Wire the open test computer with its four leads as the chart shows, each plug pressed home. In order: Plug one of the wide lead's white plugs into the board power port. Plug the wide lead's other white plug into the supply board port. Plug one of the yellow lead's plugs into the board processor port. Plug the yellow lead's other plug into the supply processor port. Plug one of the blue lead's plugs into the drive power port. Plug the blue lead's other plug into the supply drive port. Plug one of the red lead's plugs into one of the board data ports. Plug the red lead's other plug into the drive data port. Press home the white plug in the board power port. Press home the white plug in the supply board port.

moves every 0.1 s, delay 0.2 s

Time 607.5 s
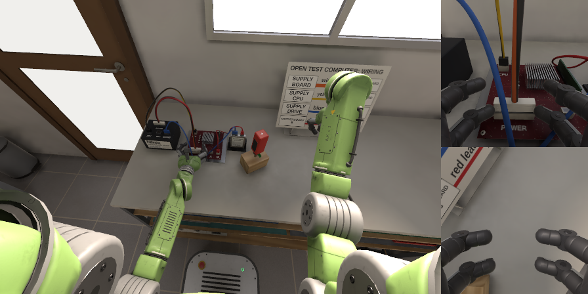C555 R594631351530594517549500413045t518469631i518530631m482531631r482470631e558606273 L468673368509532594600500491066t518541642i518459642m482470642r482531642e447639235

L499484476496500500500m500490501r500510501
L499484477494501501500m500492501
L499483478492502501500r500505501
L500482478491503501500e498491485
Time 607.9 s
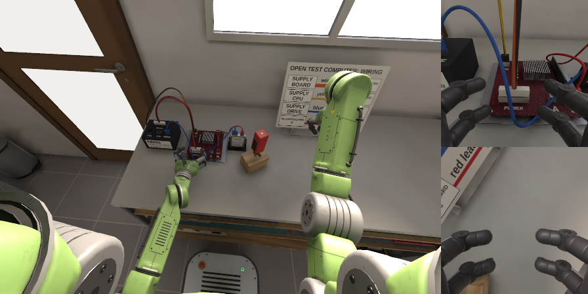C555 R594630352530594517549500413045t518469631i518530631m482531631r482470631e558606274 L467667358509537592600500491066t518541642i518459642m482462642r482538642e445635227

L501483479491503501500m500499500
L502484482491503501500
L502485486492503501500
L501488490494503501500
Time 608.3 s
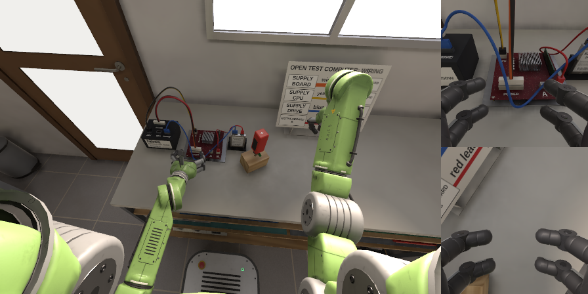C555 R594630352530594517549500413045t518469631i518530631m482531631r482470631e558605274 L468660349511548587599500487067t518541642i518459642m482460642r482541643e444630220

L501492493
L501495495498501500500
hold
hold
